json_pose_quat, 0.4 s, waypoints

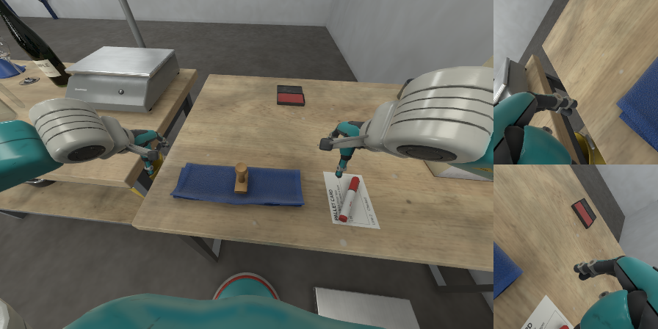R 321 -127 162, 1 0 -100, 100 -1 1, 63, tips 10 -7 81, 15 69 82, 5 69 83, -6 26 44, -14 25 39. L 320 227 112, 0 0 -100, -100 -4 0, 63, tips 10 8 81, 15 -69 82, 4 -70 83, -6 -27 44, -14 -26 39. Camera 110 9 392, 60 7 -80, 11 -99 0
{"right": {"position": [0.321, -0.127, 0.162], "rotation": [0.001, 0.709, 0.705, 0.003], "gripper": 0.063, "thumb": [0.010, -0.007, 0.081], "index": [0.015, 0.069, 0.082], "middle": [0.005, 0.069, 0.083], "ring": [-0.006, 0.026, 0.044], "little": [-0.014, 0.025, 0.039]}, "left": {"position": [0.320, 0.227, 0.112], "rotation": [0.002, -0.719, 0.695, 0.001], "gripper": 0.063, "thumb": [0.010, 0.008, 0.081], "index": [0.015, -0.069, 0.082], "middle": [0.004, -0.070, 0.083], "ring": [-0.006, -0.027, 0.044], "little": [-0.014, -0.026, 0.039]}}

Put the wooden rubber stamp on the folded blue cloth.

{"done": true}
